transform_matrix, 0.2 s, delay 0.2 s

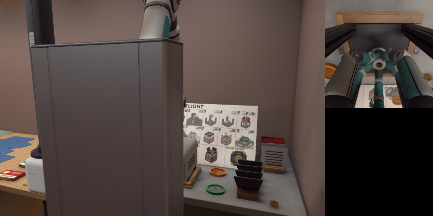R 454 49 862, 0 0 -100, 81 59 0, 21, tips 0 -18 146, 17 -5 146, 11 15 146, -12 16 146, -18 -5 146. Base. Camera -491 -257 1262, 92 35 -17, 36 -93 -1
matrix: -0.588 0.809 0.000 0.454 0.809 0.588 -0.002 0.049 -0.002 -0.001 -1.000 0.862; gripper: 0.021; thumb: 0.000 -0.018 0.146; index: 0.017 -0.005 0.146; middle: 0.011 0.015 0.146; ring: -0.012 0.016 0.146; little: -0.018 -0.005 0.146
base: 0.000 0.000 0.000

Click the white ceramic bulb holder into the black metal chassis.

matrix: -0.588 0.809 0.008 0.453 0.809 0.588 -0.003 0.049 -0.007 0.005 -1.000 0.849; gripper: 0.006; thumb: -0.001 0.001 0.135; index: -0.009 0.002 0.128; middle: -0.009 -0.005 0.128; ring: 0.008 -0.007 0.127; little: 0.011 0.002 0.126
